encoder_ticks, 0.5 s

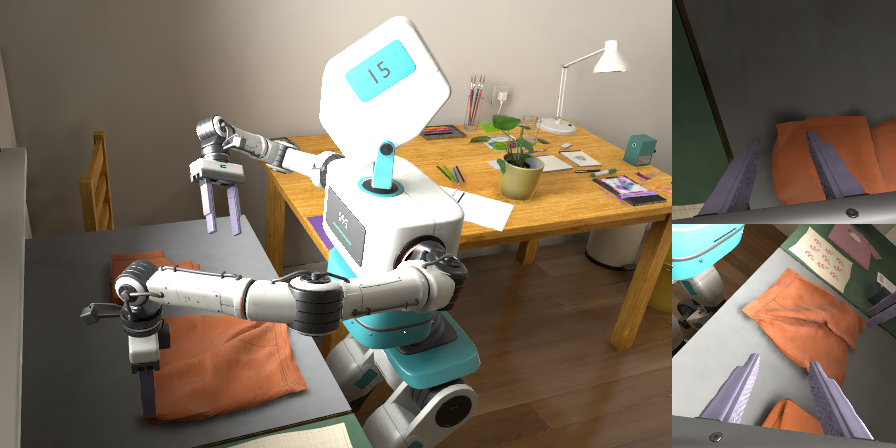R joints 24 73 0 120 -57 88 -74, 350 -228 951, 5 72 -69, 89 28 36, 60. L joints 104 20 -109 61 108 -84 32, 588 162 840, 0 0 -100, -10 -100 0, 56. Torso joints 233. Base. Camera 670 1104 1739, -36 -80 -49, -92 37 8
2324,2881,2051,3408,1405,3048,1209,60,3230,2275,806,2740,3281,1088,2415,56,233,0,0,2048

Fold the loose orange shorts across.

2604,2712,1776,3391,1405,3008,1202,60,3230,2275,807,2739,3282,1087,2414,56,233,0,0,2048
